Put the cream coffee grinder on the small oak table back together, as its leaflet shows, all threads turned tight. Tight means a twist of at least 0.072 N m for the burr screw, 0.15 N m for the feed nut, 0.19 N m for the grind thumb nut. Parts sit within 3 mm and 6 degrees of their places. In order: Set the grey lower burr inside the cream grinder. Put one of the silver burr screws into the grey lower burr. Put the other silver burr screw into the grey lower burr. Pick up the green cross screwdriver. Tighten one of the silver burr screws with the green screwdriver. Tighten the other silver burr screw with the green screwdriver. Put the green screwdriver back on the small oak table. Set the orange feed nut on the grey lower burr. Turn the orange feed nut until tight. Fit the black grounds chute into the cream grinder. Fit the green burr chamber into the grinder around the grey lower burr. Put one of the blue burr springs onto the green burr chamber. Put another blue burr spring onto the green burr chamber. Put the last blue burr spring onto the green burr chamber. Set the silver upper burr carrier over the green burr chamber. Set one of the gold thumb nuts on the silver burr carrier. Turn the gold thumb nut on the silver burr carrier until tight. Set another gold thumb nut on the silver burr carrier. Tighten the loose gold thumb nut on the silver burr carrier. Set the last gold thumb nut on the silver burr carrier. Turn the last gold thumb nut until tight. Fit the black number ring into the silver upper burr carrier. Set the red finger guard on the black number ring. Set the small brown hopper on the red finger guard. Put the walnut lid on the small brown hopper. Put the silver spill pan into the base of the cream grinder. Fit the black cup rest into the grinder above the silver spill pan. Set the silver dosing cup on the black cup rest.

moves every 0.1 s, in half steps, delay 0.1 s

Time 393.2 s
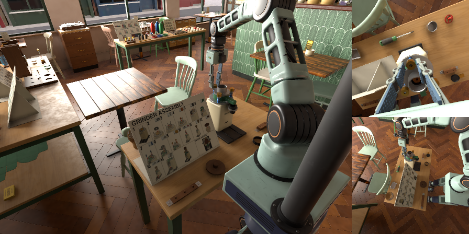C534 R546614504500600501579499561033e570516423

R500500500500394500500
R500500500500416500480
R500500500500486500500
R500500500500556500500
R499500497500594500500e483498498
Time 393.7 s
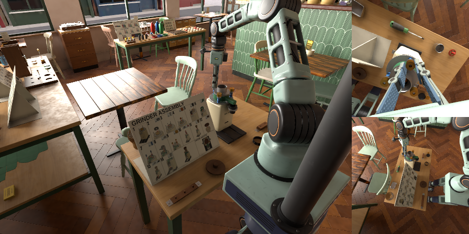C534 R546614504500600501534499594025e575517424

R499500497500610500500
R499500497500614500500
R498500499500612500500
R500500500499604502500
R501500498499590502500
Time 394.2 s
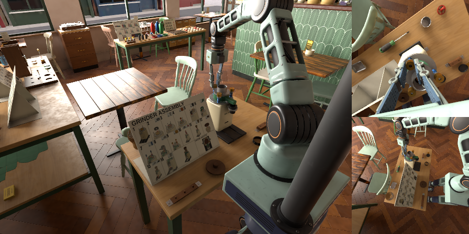C534 R546614504500600501598500521023e569516423

R499500497500554500500
R499500497500520500500
hold
hold
R499500497500460500510
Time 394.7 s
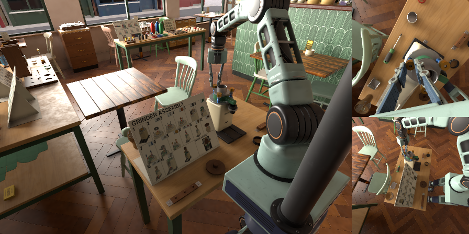C534 R546614504500600501599500486023e566516423

R499500497500420500500
R500500500500400500500
R499500502500390500500
R500500500500388500500
R500500500498390499500e532508508
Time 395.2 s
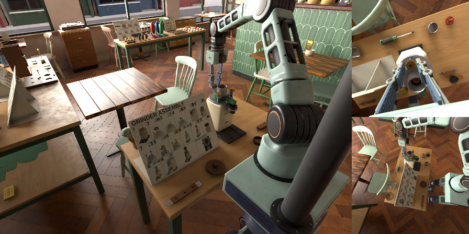C534 R546614504500600501577499563033e570516423

R500500500500398500500
R502500501500418500480
R501500498500488500500
R498500499500560500500
R499500502500598500500
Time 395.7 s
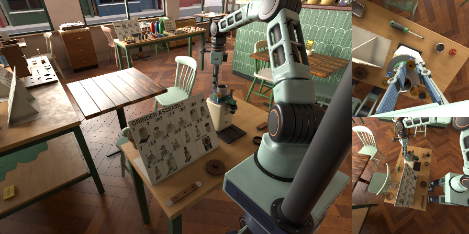C534 R546614504500600501535499594025e576518424

R498500499500612500500
R498500499500616500500
R498500499499614502500
R498500499500606500500
R500500500500584500510
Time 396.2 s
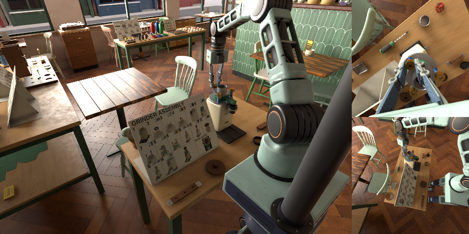C534 R546614504500600501599500516024e568516423

R500500500500516500508e504502500
R498500499500442500500
R503502499500402500500
R500500500500388500500
R500500500500384500500
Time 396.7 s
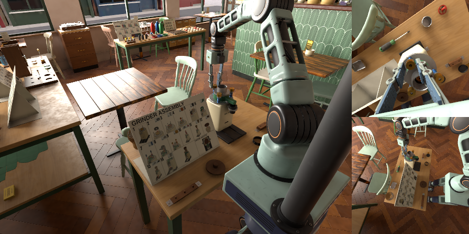C534 R546615504500600501591500542032e569516423

R500500500500386500500
R500500500500392500500
R500500500501416498481
R500500500500484500500
R500500500500558500500
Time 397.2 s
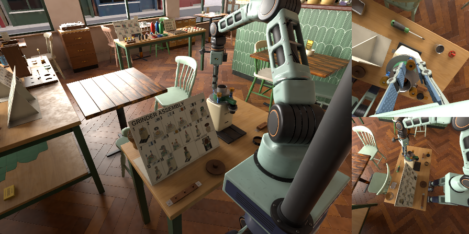C534 R546614504500600502524498597026e575518424

R501500498500598500500
R501500498500614500500e480496496
R501500498500618500500
R501500498499616502500
R499500497499608502500
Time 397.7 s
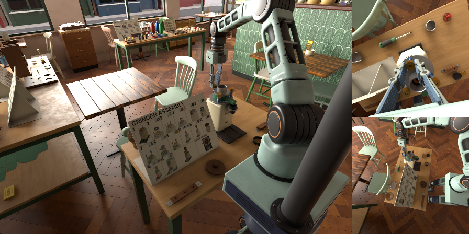C534 R546615504500600501593499537025e570517423

R499500497500588500510
R499500497500518500508
R498500499500444500500
R502500501500404500500
R500500500498388499500
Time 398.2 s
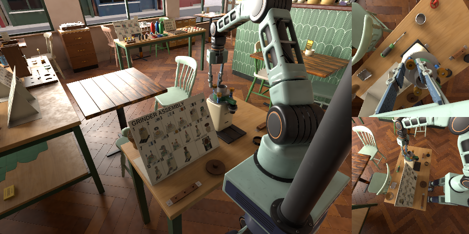C534 R546615504500600501598500522033e567516423

R500500500498386499500
R500500500500384500500e533506506
R500500500500394500500
R501500498500416500480
R500502500500484500500
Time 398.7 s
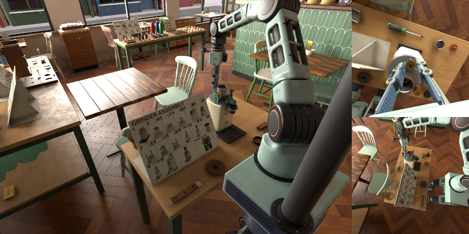C534 R546614504500600501531499595033e575518424

R500500500500558500500
R498500499500598500500
R498500499500612500500
R498500499499616502500
R498500499500614500500
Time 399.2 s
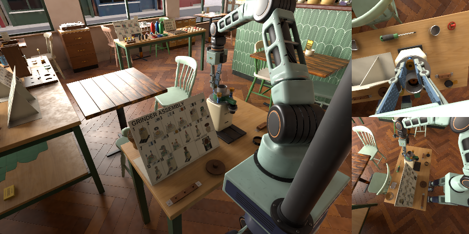C534 R546615504500600501583499555023e571517424

R498500499500606500500
R500500500500586500510e488498498
R500500500500514500500
R500500500500442500500
R500500500500402500500
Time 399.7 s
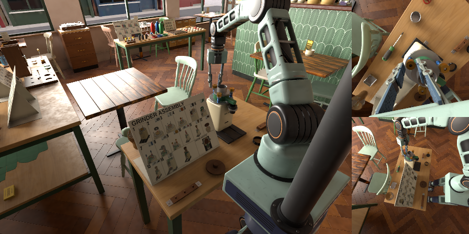C534 R546615504500600500600500503033e567516423

R500500500500388500500
R500500500500386500500
R502500501500386500500
R502500501500394500500
R501500498500416500480
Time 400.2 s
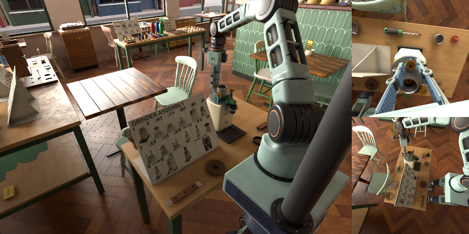C534 R546615504500600501547499589033e573517424

R499500497500484500500
R500500500500556500500e492498498
R498500499500594500500
R498500499500608500500
R498500499499612502500
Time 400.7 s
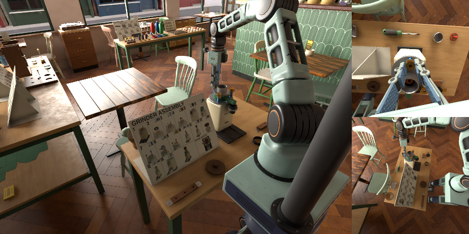C534 R546615504500600501567499574024e573517424

R498500499500612500500
R498500499500602500500
R500500500500588500500
R500500500500554500500
hold
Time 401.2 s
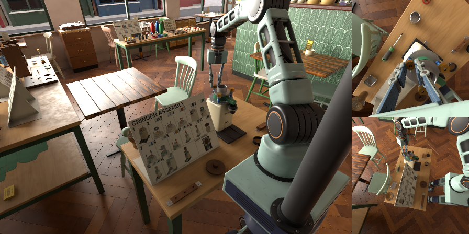C534 R546615504500600500600500491024e566516423

hold
hold
R498500499500462500510
R498500499500422500508e525502504
R498500499500400500500
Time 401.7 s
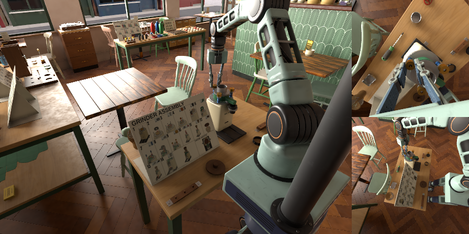C534 R546615504500600500600500507027e566516423

R502500501500392500500
R500500500500390500500
R500500500500390500500
R501500498500396500500
R501500498500418500481
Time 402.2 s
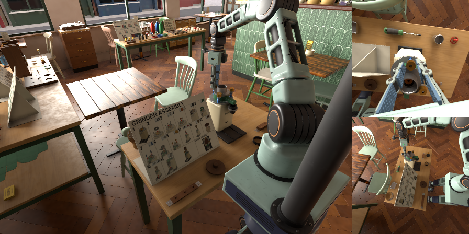C534 R546615504500600501546499589032e573517424

R500500500500488500500
R500502500500560500500
R498502499498598499500
R498502499499612502500
R498502499499616502500e480498496
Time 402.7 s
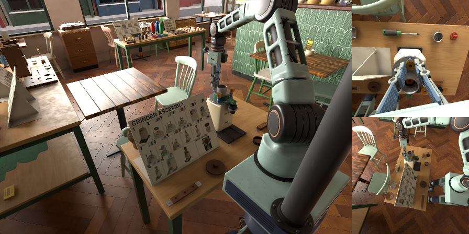C534 R546615504500600501569499573025e572517424

R498502499500616500500
R498502499500606500500
R500502500499584502510
R498502499500514500508
R498500499500442500500
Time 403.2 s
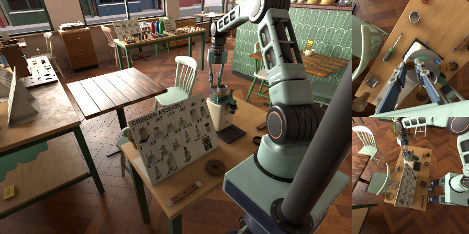C534 R546615504500600500600500492026e566516423

R502498501500402500500
R502500501500388500500
R500500500501386498500
R500500500501388498500e531506505
R500500500500394500500
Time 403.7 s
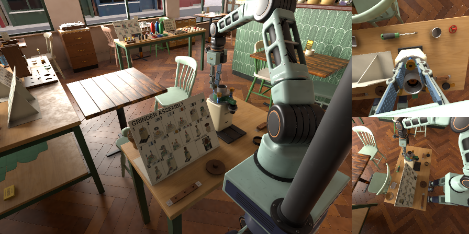C534 R546615504500600501564499577033e571517424

R503500499500416500481
R501500498500486500500
R498500499500558500500
R498500499499598502500
R498500499499612502500
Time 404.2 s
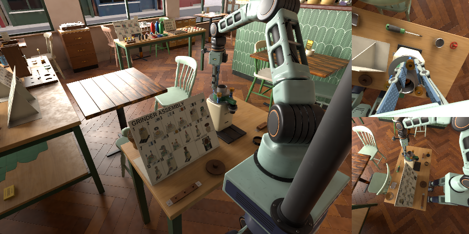C534 R547615504500600501552499586023e574517424

R498500499500616500500
R498500499500614500500
R498500499500606500500
R500500500500586500510
R500500500500516500500e505502503
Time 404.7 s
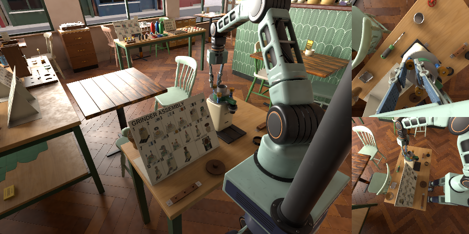C534 R546615504500600501600500499023e567516423

R500500500500442500500
R502500501500402500500
R500500500500388500500
R500500500500384500500
R500500500500386500500
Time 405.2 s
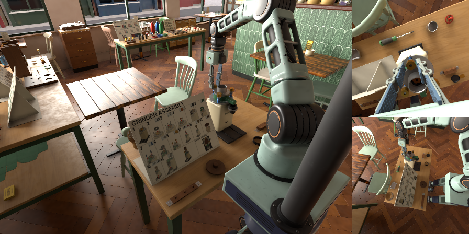C534 R546615504500600501579499561033e571517424

R500500500500394500500
R500500500501416498480
R500500500500486500500
R500502500500558500500
R500500500500598500500
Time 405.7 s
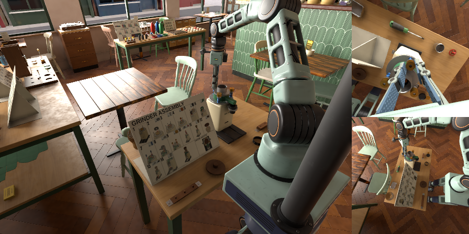C534 R546615504500600502535499594025e575518424

R499500497500612500500
R499500497499614502500e479496498
R499500497499614502500
R499500497499608502500
R499500497500586500510
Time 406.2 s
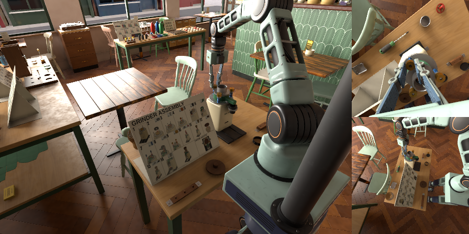C534 R546615504500600501599500516024e569516423

R499500497498516499508
R500500500500442500500
R502502501500402500500
R500500500500390500500
R500500500500384500500e533506506
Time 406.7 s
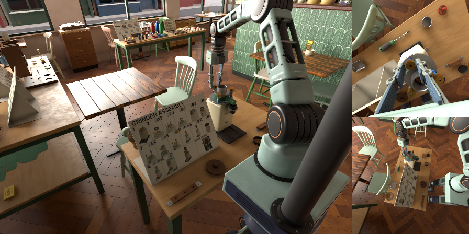C534 R546615504500600501591499542033e568516423

R500500500500386500500
R500500500500394500500
R498500499500416500481
R500500500500484500500
R502500501500556500500
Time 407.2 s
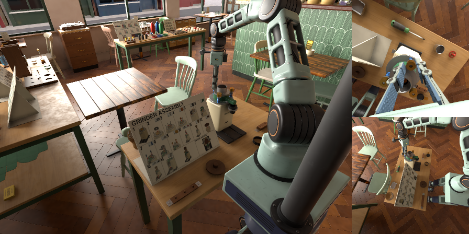C534 R546615504500600502524498597027e576518424

R499500497498594499500
R499500497498610499500
R499500497500612500500
R499500497500612500500e481498497
R501500498499604502500
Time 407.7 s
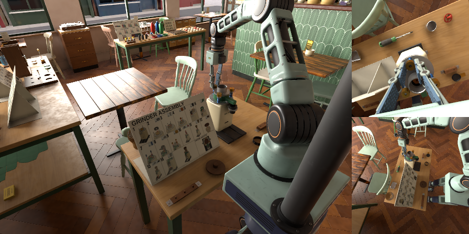C534 R546615504500600501592499540025e570517423

R501500498499590502500
R499500497500554500500
R499500497500520500500
hold
hold
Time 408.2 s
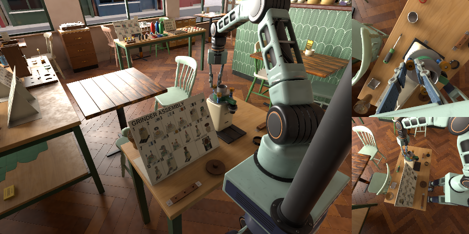C534 R546615504500600501599500487025e566516423

R499500497498462499510
R499500497498422499508
R499500497500400500500
R500500500500392500500
R500500500500390500500
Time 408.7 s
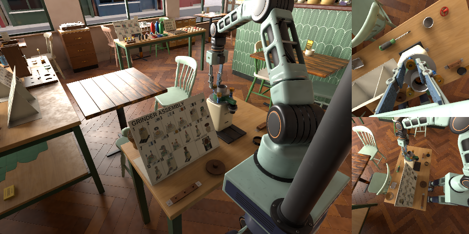C534 R546615504500600501589499545033e569517423

R499500502500388500500
R500500500500398500500
R500500500500418500480
R500500500500486500500
R500500500500560500500e491498500
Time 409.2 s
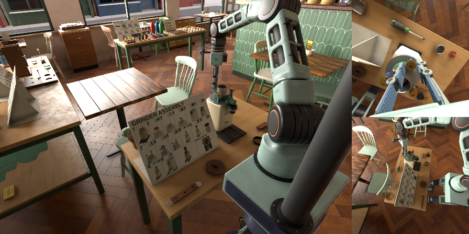C534 R546615504500600501523499597030e575518424

R498500499500598500500
R499500497500612500500
R499500497500616500500
R499500497500616500500
R498500499500608500500
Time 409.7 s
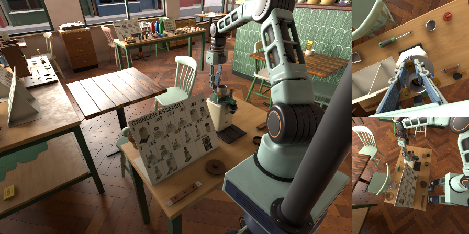C534 R546615504500600501593499536023e570517424

R498500499499586502510
R499500497500516500500
R498500499500442500500
R502500501500402500500
R502500501500390500500e533504506
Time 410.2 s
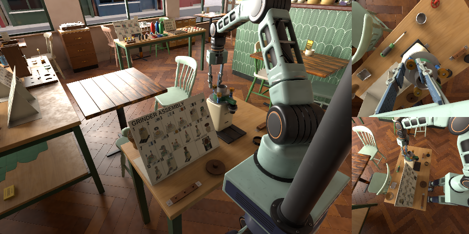C534 R546615504500600501597500522033e567516423

R500500500500386500500
R500500500500386500500
R500500500500394500500
R500500500500416500480
R501500498500484500500
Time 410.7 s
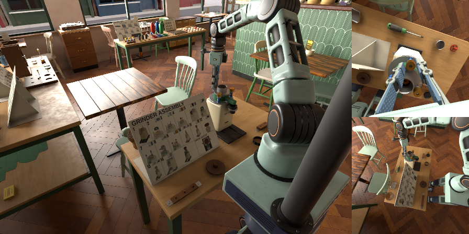C534 R546615504500600501530499595033e575518425

R500500500500558500500
R498500499500598500500
R498500499500612500500
R498500499500618500500
R498500499500614500500e479498498
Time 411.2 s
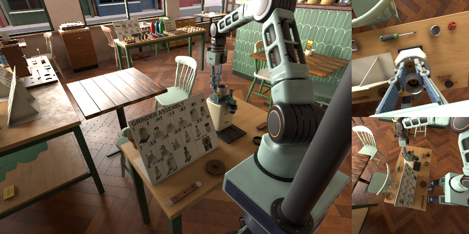C534 R546615504500600501583499556024e571517424

R498500499500606500500
R500500500500586500510
R500500500500516500508
R500500500500442500500
R503500499500402500500
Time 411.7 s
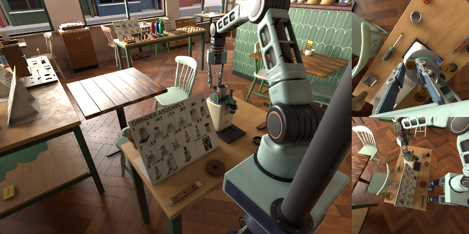C534 R546615504500600501600500503032e567516423

R500500500500388500500
R500500500500384500500
R500500500500384500500
R500500500500394500500
R500500500500416500481
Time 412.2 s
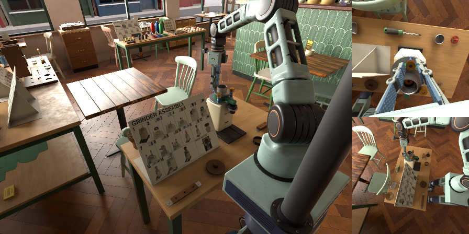C534 R546615504500600501546499589032e573517424

R500500500500484500500e508504502
R500500500500558500500
R501500498500598500500
R501500498500614500500
R501500498498618499500
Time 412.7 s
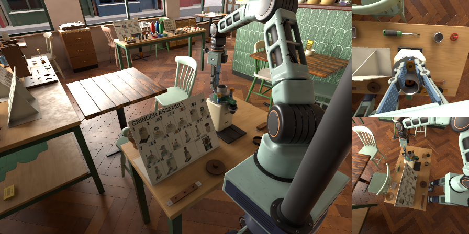C534 R546615504500600501568499573025e573517424

R499500497498616499500
R499500497500608500500
R499500497500588500510
R499500497500518500508e504500502
R499500497500442500500
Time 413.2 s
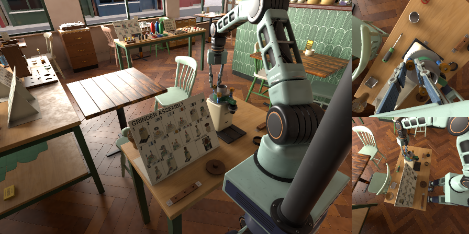C534 R546615504500600500600500492028e566516423

R503500499500402500500
R500500500500390500500
R500500500500386500500
R500500500500386500500
R500500500500394500500
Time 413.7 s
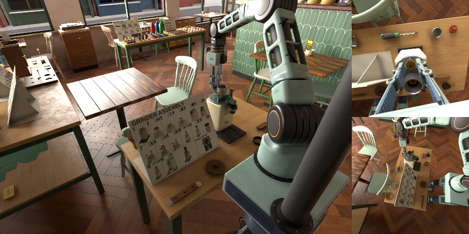C534 R546615504500600501564499577033e572517424

R500500500500416500480
R500502500500484500500
R500502500500556500500
R498500499498594499500
R498500499498608499500
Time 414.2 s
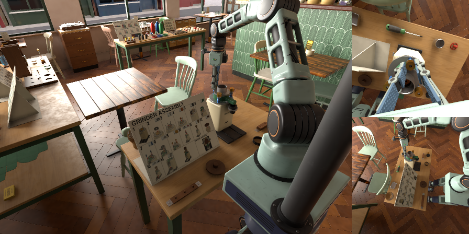C534 R546615504500600501550499586025e574517424

R498500499500614500500e480496496
R498500499502612501500
R498500499500602500500
R500500500500588500500
R500500500500552500500
